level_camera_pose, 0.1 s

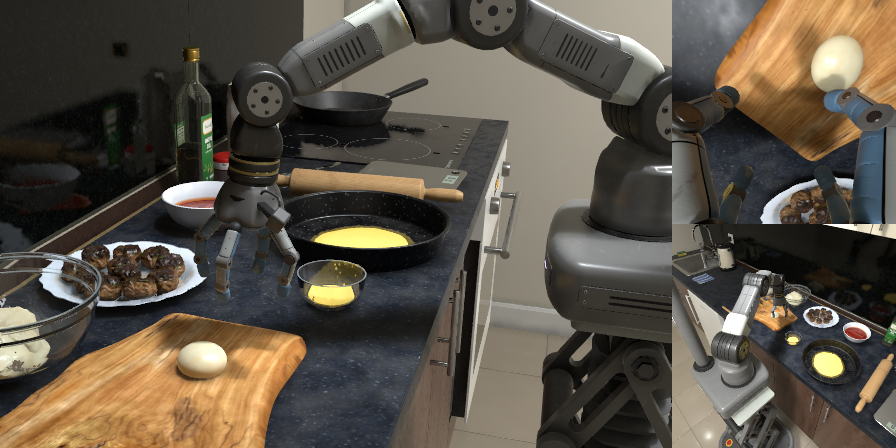R -105 406 934, -11 99 -2, -94 -10 32, 89, tips 0 -54 123, 50 0 123, 0 49 123, -49 0 123. Camera 510, 1 34 94, 100 -2 0
R474602484489599498406490532089t500500500i500500500m500500500r500500500

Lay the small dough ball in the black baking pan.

R469603472486599497410489542077t500506500i496500500m500495500r504500500
